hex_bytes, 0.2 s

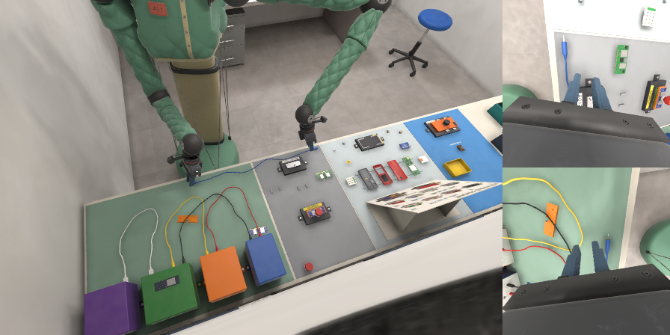R -230 1035 501, -15 92 -35, -51 23 83, 22. L 349 1035 709, 34 92 -18, 10 -23 -97, 22. Base. Camera 1949, 4 87 49, 100 -5 0

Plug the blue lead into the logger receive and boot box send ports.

74E93180579E845936CC591C67E8848588436DBCC6800800800
